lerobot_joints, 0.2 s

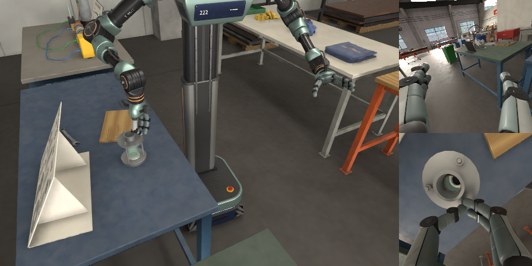R joints -25 53 113 47 -80 -120, 314 -417 134, 0 0 -100, -75 66 0, 0, tips 0 -7 142, 12 4 144, -12 10 146. L joints -31 47 95 4 30 110, 467 381 248, 91 -40 -7, -41 -87 -28, 126, tips 0 75 145, 12 -74 147, -12 -74 147. Torso joints 933. Base. Camera 1243 -519 808, -75 29 -60, 36 93 0
{"right_j1.pos": -25.1, "right_j2.pos": 52.9, "right_j3.pos": 113.0, "right_j4.pos": 47.2, "right_j5.pos": -79.8, "right_j6.pos": -120.3, "right_grip.pos": 0, "right_thumb_x.pos": 0.0, "right_thumb_y.pos": -6.9, "right_thumb_z.pos": 141.5, "right_index_x.pos": 11.5, "right_index_y.pos": 4.3, "right_index_z.pos": 144.3, "right_middle_x.pos": -11.5, "right_middle_y.pos": 9.8, "right_middle_z.pos": 146.2, "left_j1.pos": -31.3, "left_j2.pos": 47.3, "left_j3.pos": 95.1, "left_j4.pos": 3.5, "left_j5.pos": 30.2, "left_j6.pos": 109.9, "left_grip.pos": 100, "left_thumb_x.pos": 0.0, "left_thumb_y.pos": 75.2, "left_thumb_z.pos": 145.4, "left_index_x.pos": 11.5, "left_index_y.pos": -74.1, "left_index_z.pos": 146.5, "left_middle_x.pos": -11.5, "left_middle_y.pos": -74.1, "left_middle_z.pos": 146.5, "t1.pos": 932.6, "forward.pos": 0.0, "left.pos": 0.0, "turn_left.pos": 0.0}

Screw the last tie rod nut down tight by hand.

{"right_j1.pos": -25.7, "right_j2.pos": 53.8, "right_j3.pos": 113.6, "right_j4.pos": 47.7, "right_j5.pos": -79.3, "right_j6.pos": -145.2, "right_grip.pos": 1, "right_thumb_x.pos": 0.0, "right_thumb_y.pos": -10.5, "right_thumb_z.pos": 144.2, "right_index_x.pos": 11.5, "right_index_y.pos": 6.9, "right_index_z.pos": 144.8, "right_middle_x.pos": -11.5, "right_middle_y.pos": 10.0, "right_middle_z.pos": 146.3, "left_j1.pos": -31.2, "left_j2.pos": 47.2, "left_j3.pos": 95.0, "left_j4.pos": 3.4, "left_j5.pos": 30.2, "left_j6.pos": 110.1, "left_grip.pos": 100, "left_thumb_x.pos": 0.0, "left_thumb_y.pos": 75.2, "left_thumb_z.pos": 145.4, "left_index_x.pos": 11.5, "left_index_y.pos": -74.1, "left_index_z.pos": 146.5, "left_middle_x.pos": -11.5, "left_middle_y.pos": -74.1, "left_middle_z.pos": 146.5, "t1.pos": 932.7, "forward.pos": 0.1, "left.pos": 0.0, "turn_left.pos": 0.0}
